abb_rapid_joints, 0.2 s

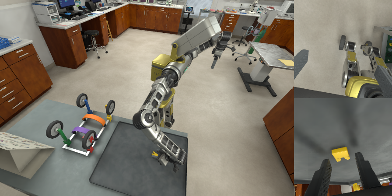R joints 37 86 -78 94 -85 90 -165, 158 -475 28, -66 10 -75, -15 -99 0, 40. L joints 116 65 -73 128 -53 113 -107, 267 240 388, 0 0 -100, 0 -100 0, 110. Torso joints 479. Base. Camera 275 -874 883, -34 66 -67, 86 50 5
T_ROB_R: MoveAbsJ [36.8,85.9,-77.7,94.4,-85.1,89.8,-165.4], vmax, fine, tool0;
T_ROB_R: g_MoveTo 40.1;
T_ROB_L: MoveAbsJ [116.4,65.0,-72.5,128.3,-53.0,113.3,-106.9], vmax, fine, tool0;
T_ROB_L: g_MoveTo 110.0;
Set_torso [478.9];
Set_base [0.0,0.0,0.0];

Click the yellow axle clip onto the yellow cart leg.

T_ROB_R: MoveAbsJ [36.1,84.8,-78.1,93.1,-85.6,88.7,-165.7], vmax, fine, tool0;
